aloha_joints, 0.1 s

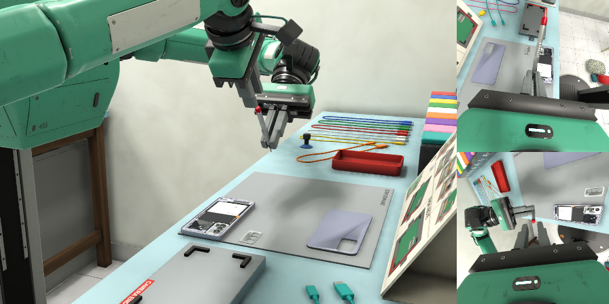R joints 86 41 -72 111 -74 67 -111, 530 -33 216, 0 65 -76, 0 -76 -65, 20. L joints 76 48 -79 112 108 -51 -36, 532 56 119, 0 -77 -64, -100 0 0, 5. Torso joints 541. Base. Camera 808 -786 337, -38 89 -26, 92 39 0
[1.323, 0.842, -1.377, 1.963, 1.888, -0.882, -0.633, 0.05, 1.492, 0.711, -1.259, 1.939, -1.297, 1.169, -1.936, 0.18, 0.541, 0.000, 0.000, 0.000]

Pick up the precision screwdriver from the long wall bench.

[1.320, 0.846, -1.376, 1.965, 1.889, -0.882, -0.636, 0.00, 1.492, 0.711, -1.259, 1.940, -1.297, 1.169, -1.935, 0.18, 0.541, 0.000, 0.000, 0.000]
